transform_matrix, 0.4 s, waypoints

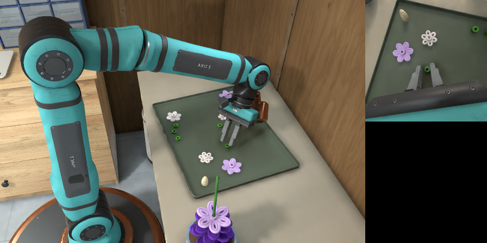R 535 -39 40, -37 -20 -91, -46 89 -1, 21. Camera 129 -660 785, 28 68 -67, 93 -38 -1
matrix: -0.807 -0.460 -0.371 0.535 -0.413 0.888 -0.202 -0.039 0.422 -0.010 -0.906 0.040; gripper: 0.021

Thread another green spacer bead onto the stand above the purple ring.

matrix: -0.808 -0.460 -0.369 0.535 -0.413 0.888 -0.201 -0.039 0.420 -0.010 -0.907 0.022
